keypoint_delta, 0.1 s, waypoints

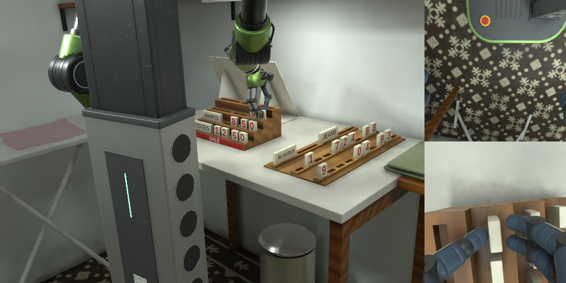R 156 419 1537, 12 97 -21, -73 -5 -68, 17, tips 0 -15 144, 12 19 146, -12 18 147. L -242 626 1243, 2 100 2, -66 3 -75, 126, tips 0 75 145, 12 -74 147, -12 -74 147. Base. Camera 1398, -2 33 94, 100 7 0

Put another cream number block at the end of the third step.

R512474490509500508489498490t500488501i500502500m500502500 L500500498501500502500499503 B500500500
